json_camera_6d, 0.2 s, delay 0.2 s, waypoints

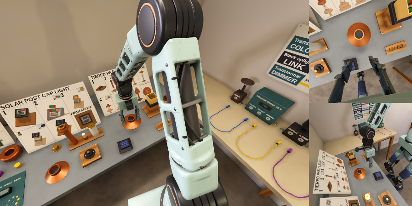R -135 92 742, 0 71 71, 90 -31 31, 63. Base. Camera 744, 0 -71 -70
{"arm": {"position": [-0.135, 0.092, 0.742], "rotation": [-0.441, -0.636, 0.634, 0.897, -0.313, 0.311], "gripper": 0.063}, "base": [0.000, 0.000, 0.000]}

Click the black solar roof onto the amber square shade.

{"arm": {"position": [-0.173, 0.172, 0.725], "rotation": [-0.440, -0.632, 0.638, 0.898, -0.309, 0.313], "gripper": 0.063}, "base": [0.000, 0.000, 0.000]}
